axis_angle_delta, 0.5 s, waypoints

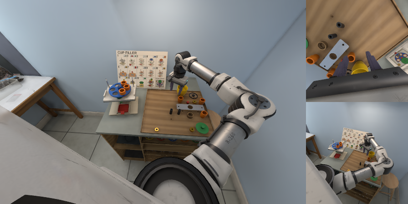R 787 111 930, -1 0 -100, 23 97 0, 53. Base. Camera 242 33 1398, 61 28 -74, 41 -91 0

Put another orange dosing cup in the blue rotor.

position: 3.3 -4.6 -4.7; rotation: -0.05 -0.12 -0.99 3.7
